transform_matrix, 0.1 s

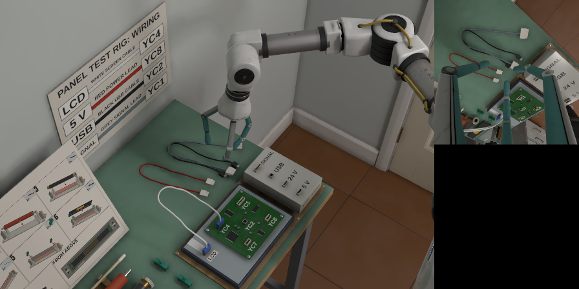R 613 -231 98, 9 12 -99, -100 5 -8, 54, tips 0 -51 199, 21 12 199, -21 12 199. Base. Camera 142 731 1437, 29 -56 -78, -89 -46 0
matrix: -0.038 -0.996 0.086 0.613 -0.992 0.048 0.116 -0.231 -0.120 -0.081 -0.989 0.098; gripper: 0.054; thumb: 0.000 -0.051 0.199; index: 0.021 0.012 0.199; middle: -0.021 0.012 0.199
base: 0.000 0.000 0.000

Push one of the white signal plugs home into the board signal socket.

matrix: 0.036 -0.994 0.106 0.622 -0.985 -0.017 0.174 -0.254 -0.171 -0.111 -0.979 0.066; thumb: 0.000 -0.052 0.200; index: 0.021 0.013 0.199; middle: -0.021 0.013 0.200
